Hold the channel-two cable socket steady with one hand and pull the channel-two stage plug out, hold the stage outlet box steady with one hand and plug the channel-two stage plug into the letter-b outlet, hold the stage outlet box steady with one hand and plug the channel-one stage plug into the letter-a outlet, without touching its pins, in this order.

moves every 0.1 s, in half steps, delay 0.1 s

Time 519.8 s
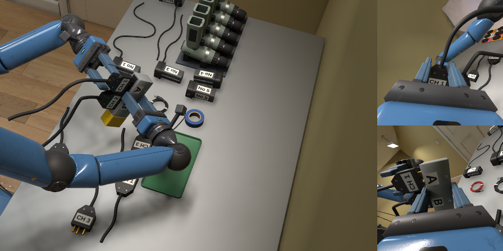C554 R480772470445500584564565542056e439752395 L466748462554501416445576465042e362762481

L501500502
R498496500504498501500 L503504503
R495494497504496499500 L505506505502498500500
L507508506
R493492496 L507510506
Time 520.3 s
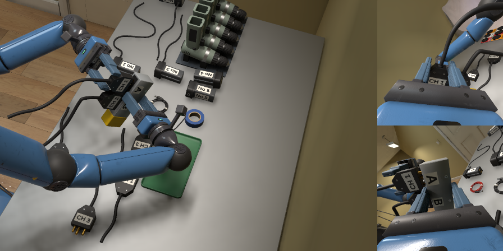C554 R480772470445500584564564542056e440752395 L467749463554501416444576465043e363761481

R491490496504496501500 L507514506505498497500
R492490498506494499500 L508514508504496501500
R492488498512494493500 L512510509498496510500
R492486498512494493500 L512510509498496508500
R491488496506494501500 L507516506505496497500
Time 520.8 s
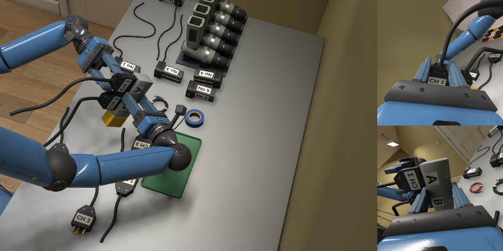C554 R480772471445500584566562543056e440752395 L468750464554501416443575465044e364761482

R489486495 L506516508505496497500
R490486498512494495500 L510510509500496508500
L510510509
R489486495505492503500 L507516506504496499500
hold
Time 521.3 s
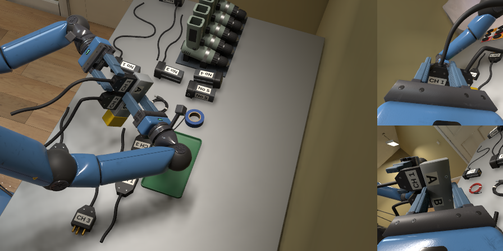C554 R480772471445499584565563543056e440751395 L469751464554501416445576466045e364761482

R490486498510494494500 L508510508501496506500
hold
R487486495506494501500 L505514505504496499500
R487486495505492503500
R491486496509492498500 L509512506503494507500
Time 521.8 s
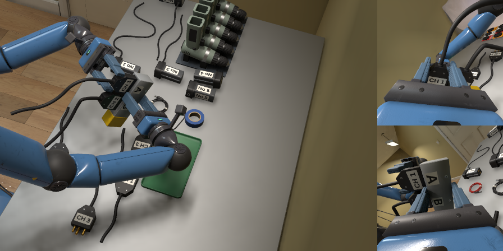C554 R480773470445500584565562543056e439752395 L469751464554500416445576465046e364761482

L508510508
hold
R491488496506494499500 L505510505501496504510
R491490496504496501500 L501504502501498502505
R493490496501498502500 L496498499
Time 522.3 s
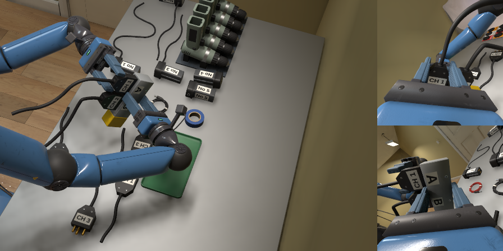C554 R480772470445500584565563543056e439752395 L469751464554501416445576465045e365761482

R496494499499498506500 L495494497500500500500
R500498500499500506500 L495494495
L497496497
hold
hold
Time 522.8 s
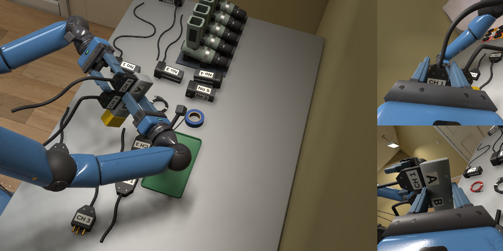C554 R480772470445499584564564542056e439752395 L468750464554501416445576465050e364761482

hold
hold
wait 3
L495498503
L479492528
R501496496498500500500 L460484554
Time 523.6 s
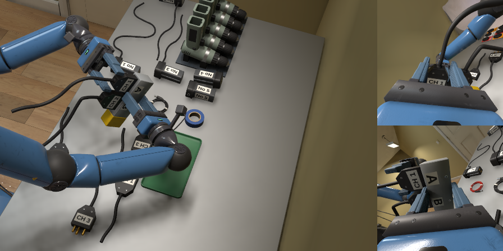C554 R480772470445499584564564542056e439752395 L468750465554501416444575465050e363761483

R517492479488502491500 L455462551
R538488460477502484500 L457442533
R547488449474502479500 L452438522
R549490450474504479500 L445450516
R547492449474504479500 L441486515
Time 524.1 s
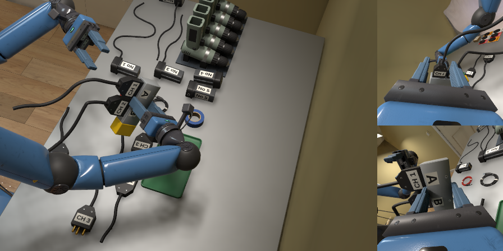C554 R489771462448522583574560530056e443750391 L455738476554501416445576465050e358762485

R546494451472504479500 L443520515
R546498453472504481500 L462520512
R546502453472504481500
R549506450471506483500
R549508448471506483500
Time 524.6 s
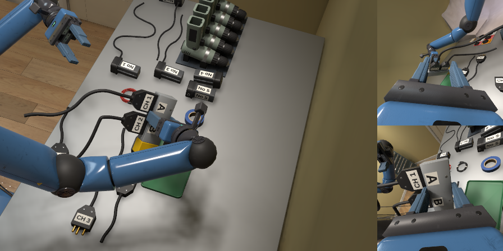C554 R502771448460554574586549512056e448746389 L445740478554501416445576465050e352764483

R547510447471506485500 L500500498
R547510449470506487500 L498500500
R544512451468504488500
R545516449465504490500
R545518449465506490500
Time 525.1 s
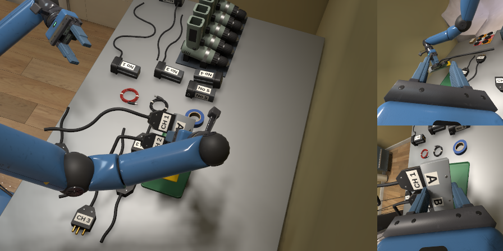C554 R516776434473578556593536494056e454741388 L446740478554501416445576465050e352764483

R545520449467506490500
R545522449468504488500
R545522449468502486500
R545526449468502486500
R542528450468504486500
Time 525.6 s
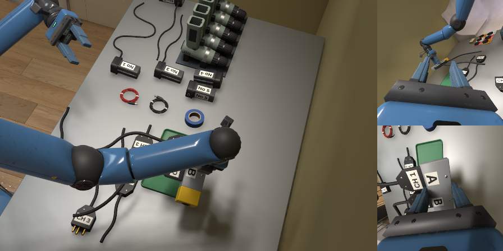C554 R529783420486595529596520482056e459736389 L446740478554501416444576465050e352764483

R542530450466504486500
R544534451468502486500
R534554461475502492500
R521572474482502496500
R509574488
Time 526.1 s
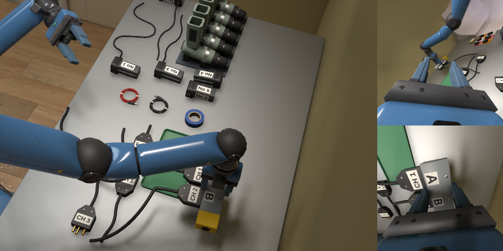C554 R540796407498600503597502476056e463730391 L446740478554501416444576465050e352764483

R503562497
R498540500
R496518501
R496508501
R496504501
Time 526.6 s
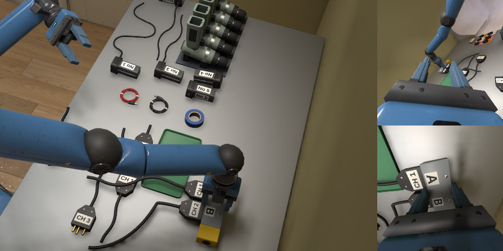C554 R541809406499600501597501476056e468723392 L446740478554501416444576465050e352764483

R498502501
R498502501
R498498500498500500500
hold
hold
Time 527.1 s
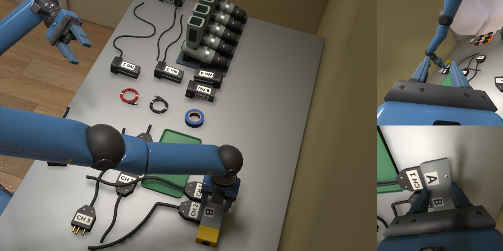C554 R541810406499600500597501476056e468723392 L446740478554501416444576465050e352764483

hold
hold
hold
R500500500500500500518
hold
hold
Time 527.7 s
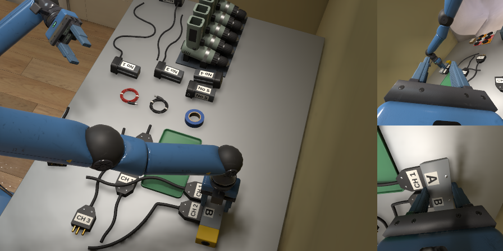C554 R541810406499600500597501475056e469721392 L445740478554501416445576465050e352764483

hold
hold
hold
R498496500
R498476500
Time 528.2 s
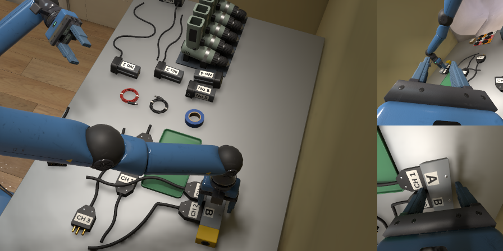C554 R541810406499600500597501475074e468722392 L446740478554501416445576465050e352764483

R498458500
R493452496501500496500
R484454488501500494500
R472460479501500494500
R461462472499500496500
